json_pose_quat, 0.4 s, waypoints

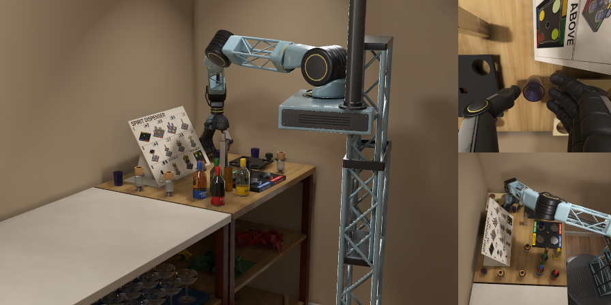R 652 -598 59, 0 0 -100, 96 -28 0, 54, tips 0 -40 176, 30 37 178, 0 38 178, -30 37 178. Base. Camera -310 2367 827, 28 -93 -24, -96 -29 1
{"arm": {"position": [0.652, -0.598, 0.059], "rotation": [0.001, -0.800, -0.600, 0.001], "gripper": 0.054, "thumb": [0.000, -0.040, 0.176], "index": [0.030, 0.037, 0.178], "middle": [0.000, 0.038, 0.178], "ring": [-0.030, 0.037, 0.178]}, "base": [0.000, 0.000, 0.000]}

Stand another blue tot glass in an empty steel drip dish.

{"arm": {"position": [0.652, -0.599, 0.050], "rotation": [0.000, -0.800, -0.600, 0.001], "gripper": 0.053, "thumb": [0.000, -0.038, 0.176], "index": [0.030, 0.036, 0.178], "middle": [0.000, 0.036, 0.178], "ring": [-0.030, 0.036, 0.178]}}
